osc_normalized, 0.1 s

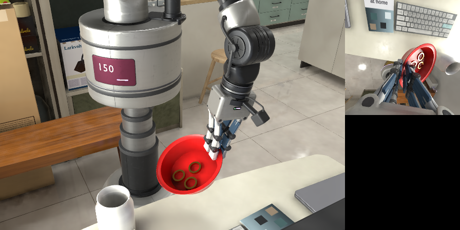R 408 375 196, -3 -20 -98, 63 -77 14, 9. Camera 1058 468 663, -83 -25 -51, -29 96 0

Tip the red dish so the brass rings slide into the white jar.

[0.066, -0.031, 0.054, 0.052, 0.057, -0.079, 1.00]
